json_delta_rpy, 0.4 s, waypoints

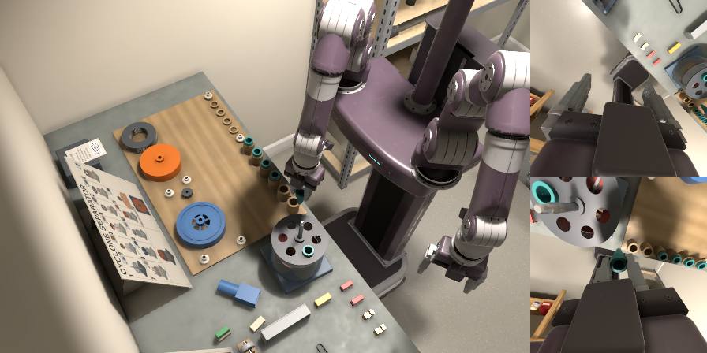R 335 7 217, 1 0 -100, 41 -91 1, 30. L 234 412 320, 0 1 -100, 53 -85 0, 94. Base. Camera 806 540 1313, -31 -47 -82, -85 53 1

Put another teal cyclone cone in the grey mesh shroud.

{"right": {"position": {"x": 20.4, "y": 85.7, "z": 21.7}, "rotation": {"roll": 0.5, "pitch": 0.1, "yaw": -11.3}, "grip": 0.00}, "left": {"position": {"x": -0.1, "y": -0.1, "z": 0.1}}}
